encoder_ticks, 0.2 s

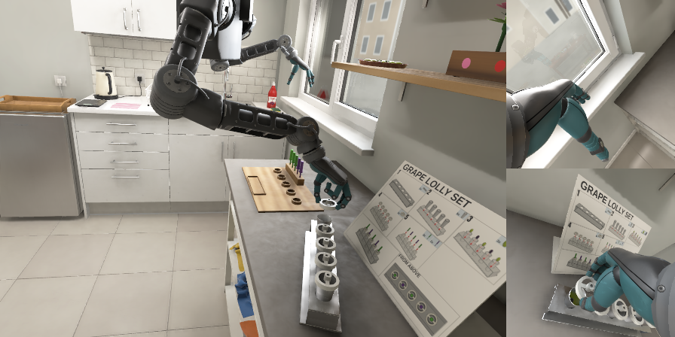R joints -8 51 -21 108 13 -53 55, 457 -368 149, 1 0 -100, 97 -25 0, 43, tips 15 17 124, 24 75 125, 6 76 125, -10 42 56. L joints -45 39 55 133 64 -74 -3, 323 499 383, 0 0 -100, -100 0 0, 96, tips 15 12 123, 21 -106 124, 4 -106 125, -13 -107 122. Torso joints 635. Base. Camera 334 -1195 553, -12 92 -37, 98 16 8
1957,2627,1812,3273,2195,1442,2669,43,15,17,124,24,75,125,6,76,125,-10,42,56,1541,2490,2676,3559,2780,1209,2018,96,15,12,123,21,-106,124,4,-106,125,-13,-107,122,635,0,0,2048

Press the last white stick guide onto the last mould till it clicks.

1954,2626,1814,3274,2189,1442,2672,28,16,39,119,23,64,124,6,64,122,-10,42,56,1541,2490,2676,3559,2780,1209,2018,96,15,12,123,21,-106,124,4,-106,125,-13,-107,122,635,0,0,2048
